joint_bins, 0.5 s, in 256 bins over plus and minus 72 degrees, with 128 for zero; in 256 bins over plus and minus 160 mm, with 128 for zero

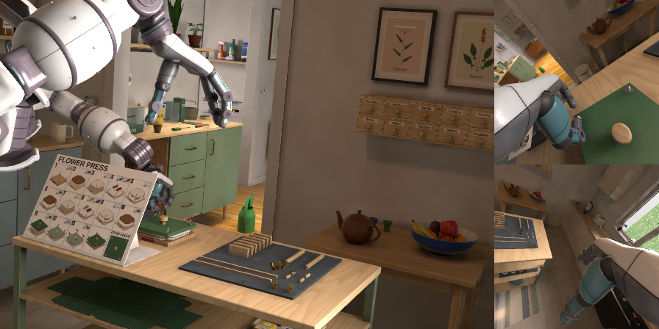R joints 96 105 -40 124 -79 88 -157, 393 -514 532, 1 -1 -100, 100 0 1, 119, tips 21 -14 152, 30 130 154, 6 130 155. L joints 109 78 -119 125 37 -74 103, 562 445 68, 0 1 -100, -75 -66 -1, 14, tips 24 -33 134, 26 -82 136, 9 -54 93. Torso joints 532. Base. Camera 68 -1783 687, 34 92 -18, 94 -33 8

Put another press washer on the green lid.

128 128 128 128 128 128 128 255 128 128 128 128 128 128 128 128 128 131 109 131 133 133 122 131 32 128 128 128 128 128 128 128 128 128 128 128 128 128
